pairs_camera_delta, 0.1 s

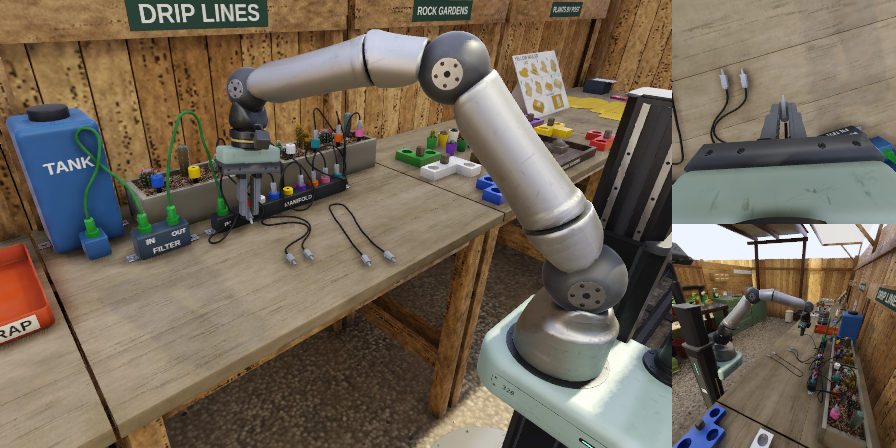R -171 -30 823, -6 95 30, -85 11 -51, 12. Camera 495, 2 -88 -48

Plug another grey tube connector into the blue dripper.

position x=-40 y=-37 z=+9 rotation rx=+10.8 ry=-8.1 rz=+4.9 grip=-11
